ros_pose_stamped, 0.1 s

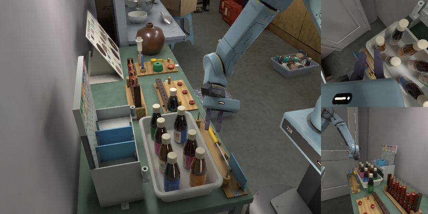R 538 21 220, 33 70 -63, 91 -42 0, 20. Base. Camera 781 545 726, -15 -78 -61, -98 20 -2
pose: {position: {x: 0.5377, y: 0.0212, z: 0.2198}, orientation: {x: -0.761, y: -0.485, z: -0.364, w: 0.229}}
gripper: {position: 0.0200}
base: {forward: 0.0000, left: 0.0000, turn_left: 0.000}

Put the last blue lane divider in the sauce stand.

pose: {position: {x: 0.5044, y: 0.0233, z: 0.2169}, orientation: {x: -0.721, y: -0.548, z: -0.339, w: 0.256}}
